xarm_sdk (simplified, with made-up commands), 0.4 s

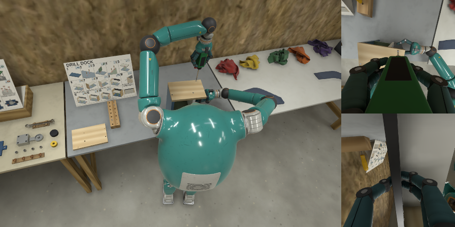R 387 -34 134, -15 99 2, -99 -15 2, 9, tips 0 -14 145, 12 11 145, -12 12 145. L 387 -32 420, 1 0 -100, 26 -97 1, 35, tips 0 26 144, 12 -26 146, -12 -25 146. Base. Camera -552 215 1235, 58 -7 -81, -3 -100 7
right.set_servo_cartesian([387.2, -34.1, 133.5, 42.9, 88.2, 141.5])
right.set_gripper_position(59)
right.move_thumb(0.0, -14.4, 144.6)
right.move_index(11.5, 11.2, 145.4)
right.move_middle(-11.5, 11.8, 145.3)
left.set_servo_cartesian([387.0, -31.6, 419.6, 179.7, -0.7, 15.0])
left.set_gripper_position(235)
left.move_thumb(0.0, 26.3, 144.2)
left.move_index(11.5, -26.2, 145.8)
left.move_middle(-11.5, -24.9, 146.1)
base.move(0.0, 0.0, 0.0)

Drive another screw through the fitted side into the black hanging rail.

right.set_servo_cartesian([387.4, -34.2, 134.4, 41.3, 88.2, 140.1])
right.set_gripper_position(0)
right.move_thumb(0.0, 24.0, 119.4)
right.move_index(11.5, -25.8, 120.7)
right.move_middle(-11.5, -18.9, 126.5)
left.set_servo_cartesian([388.1, -31.7, 402.5, 180.3, -0.4, 14.8])
left.set_gripper_position(137)
left.move_thumb(0.0, -16.9, 119.1)
left.move_index(11.5, 9.1, 130.1)
left.move_middle(-11.5, 10.4, 129.8)
base.move(-0.1, 0.0, 0.0)
